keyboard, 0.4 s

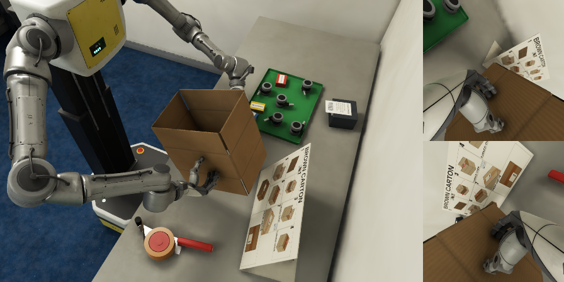R -20 976 611, 42 0 91, 53 81 -25, 60, tips 12 13 134, 25 89 135, 6 89 135, -11 90 131. L 80 977 827, -42 0 -91, -53 -82 24, 59, tips 12 -14 134, 25 -89 136, 6 -89 135, -11 -89 131. Base. Camera 1992, -1 80 60, 100 1 0

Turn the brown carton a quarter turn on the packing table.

R> d1 f42 s11 i7 j14 x2 middle 1 0 1 L> f42 s10 i6 j15 x1
